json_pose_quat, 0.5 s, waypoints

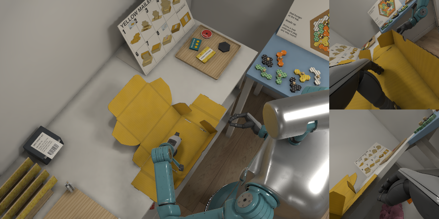R 319 -205 766, 73 68 -1, 68 -73 -2, 3, tips 15 38 124, 21 56 126, 4 56 125. L 456 89 815, 2 -2 -100, -20 98 -3, 96, tips 15 11 122, 21 -106 124, 4 -106 125. Base. Camera 155 631 2365, 26 -39 -88, -82 -57 1
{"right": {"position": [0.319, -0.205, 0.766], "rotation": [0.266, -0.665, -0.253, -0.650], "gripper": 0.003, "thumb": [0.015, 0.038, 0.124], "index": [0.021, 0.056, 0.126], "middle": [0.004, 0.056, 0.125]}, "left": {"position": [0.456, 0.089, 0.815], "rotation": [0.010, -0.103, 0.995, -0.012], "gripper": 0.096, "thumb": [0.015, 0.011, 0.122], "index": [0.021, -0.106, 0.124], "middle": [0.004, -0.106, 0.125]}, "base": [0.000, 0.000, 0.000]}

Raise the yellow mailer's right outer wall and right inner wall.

{"right": {"position": [0.367, -0.209, 0.765], "rotation": [0.271, -0.662, -0.259, -0.649], "thumb": [0.015, 0.037, 0.125], "middle": [0.004, 0.056, 0.126]}, "left": {"position": [0.453, 0.091, 0.805], "rotation": [0.006, -0.098, 0.995, -0.007], "gripper": 0.087, "thumb": [0.012, 0.007, 0.123], "index": [0.022, -0.105, 0.125], "middle": [0.005, -0.101, 0.127]}}
